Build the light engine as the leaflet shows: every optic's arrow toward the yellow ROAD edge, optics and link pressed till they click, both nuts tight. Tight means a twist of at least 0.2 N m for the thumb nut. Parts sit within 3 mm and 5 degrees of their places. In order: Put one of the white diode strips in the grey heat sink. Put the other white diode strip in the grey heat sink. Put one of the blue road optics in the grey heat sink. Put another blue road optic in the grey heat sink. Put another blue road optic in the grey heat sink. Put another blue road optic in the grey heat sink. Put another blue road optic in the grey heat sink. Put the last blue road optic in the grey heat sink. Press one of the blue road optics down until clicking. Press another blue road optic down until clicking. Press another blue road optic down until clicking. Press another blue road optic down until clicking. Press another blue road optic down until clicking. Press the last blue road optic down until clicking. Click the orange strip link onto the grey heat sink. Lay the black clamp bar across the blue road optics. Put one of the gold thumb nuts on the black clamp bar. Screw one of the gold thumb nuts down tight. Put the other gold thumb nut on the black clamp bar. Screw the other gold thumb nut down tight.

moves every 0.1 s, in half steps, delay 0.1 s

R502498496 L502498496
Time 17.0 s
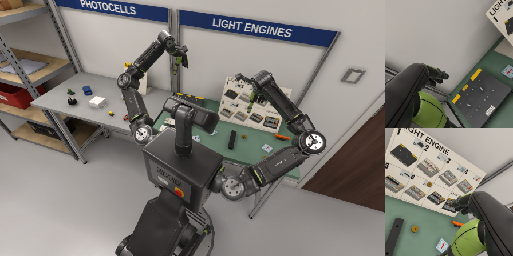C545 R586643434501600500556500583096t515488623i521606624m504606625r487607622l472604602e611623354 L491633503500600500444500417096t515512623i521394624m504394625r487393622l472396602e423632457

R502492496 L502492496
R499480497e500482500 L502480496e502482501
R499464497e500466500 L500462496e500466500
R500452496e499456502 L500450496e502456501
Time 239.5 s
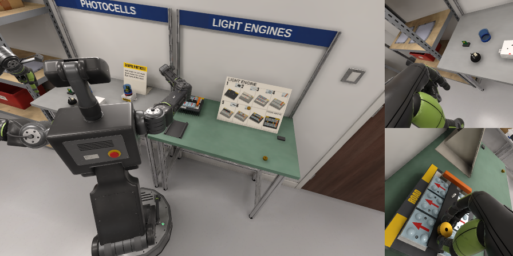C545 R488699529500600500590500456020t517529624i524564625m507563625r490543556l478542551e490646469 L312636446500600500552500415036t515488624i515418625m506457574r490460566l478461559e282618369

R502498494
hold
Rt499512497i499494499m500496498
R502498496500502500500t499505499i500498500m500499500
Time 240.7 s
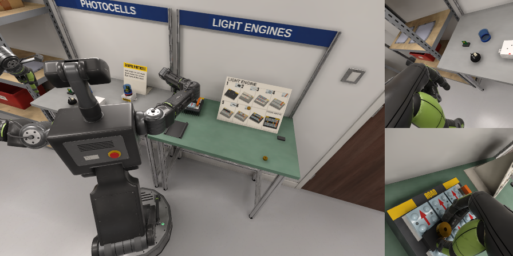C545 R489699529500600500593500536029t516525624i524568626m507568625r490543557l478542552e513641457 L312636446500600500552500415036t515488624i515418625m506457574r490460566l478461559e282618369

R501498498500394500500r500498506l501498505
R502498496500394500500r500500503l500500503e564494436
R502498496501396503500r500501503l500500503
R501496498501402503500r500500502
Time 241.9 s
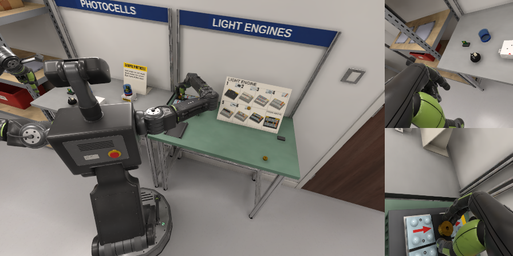C545 R489699529500600500434500575030t515525624i523569626m507569625r490540565l478539559e529643441 L312637446500600500552500415036t515488624i515418625m506457574r490460566l478461559e282618369

R498498499500414500500
R499500497501410498500i500494500m500495500
R500498496501440498500t499504500i500499499m500501500
R501498494500484500500t500501500i500497499m500499500
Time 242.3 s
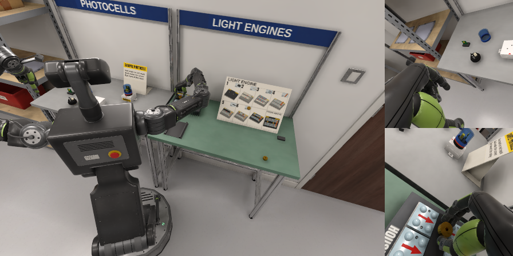C545 R489699529500600501402500521022t516528624i524566626m507566626r490540566l478539559e517647454 L312637446500600500553500415036t515488624i515418625m506457574r490460566l478461559e282619369

R502498494500532500500t500507498i500495499m500497499r500500499l501500499
R503498497500572500500t501512496i499493498m499492497r500500497l501500497
R503498497500588500500t502510497m499493497
R502498496502588501500t502510497i499493498m499492497r500500497
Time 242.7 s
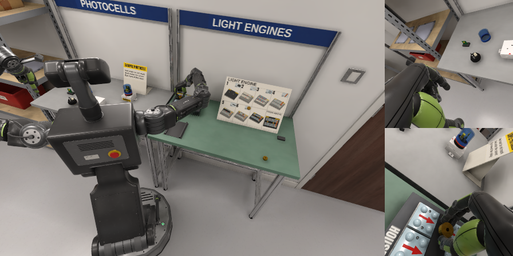C545 R488699529500600500407500537020t514530624i524564626m507566626r490540565l479539558e522647449 L312637446500600500552500415036t515488624i515418625m506457574r490460566l478461559e282619369

R502496496502582501500t503511497i499492498m500491497r500500497l501500497
R502496496502578501500e524482469
R502496496502574501500r500500497
R502498496500572500500t502511497r500500497l500500498
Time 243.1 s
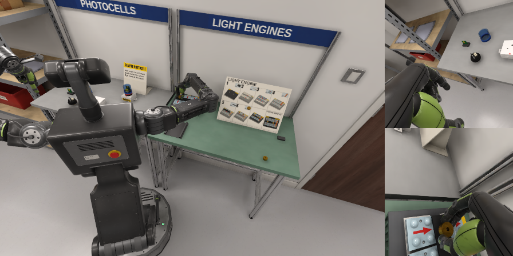C545 R488699529501600500452500588019t515531624i524564626m506566626r490540561l480539554e531643439 L312636446500600500552500415036t515488624i515418625m506457574r490460566l478461559e282618369

R502498496500576500500
R502496496502580501500r500501497l500501498
R502498496502586501500
R502498496500596500500
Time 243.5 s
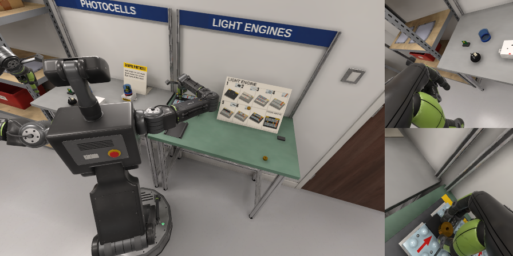C545 R488699529500600500507500600019t516531624i524564626m506565626r490541558l479540552e529644441 L312637446500600500552500415036t515488624i515418625m506457574r490460566l478461559e282618369

R502498496498602499500e455504555
R502498496499604497500r499501499l500501499
R502496496501604498500
R502498496501604498500t499510497m500494497
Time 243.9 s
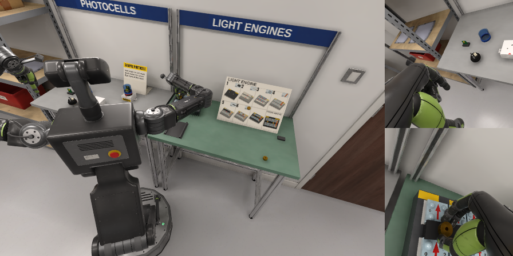C545 R488699529500600500574500567019t517531624i525564626m506564625r490541557l479541551e517646454 L312637446500600500553500415036t515488624i515418625m506457574r490460566l478461559e282619369

R502498496498604499500t499509498i498493498m500495498r500501499l500501500e418508560
R502498496498604499500t499508498m500496499
R502498494501602498500t499510497m500496498r500501499
R502500494498600499500t500512496m500495498e408496543
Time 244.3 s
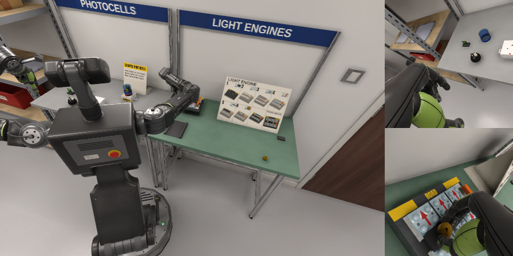C545 R488699529500600501600500495020t517529624i524563625m507564625r490542556l478542551e500648465 L312637446500600500552500415036t515488624i515418625m506457574r490460566l478461559e282619369

R502500494498580499500t500514496i499493498e420480533
R502498494501540498500
hold
R502498494
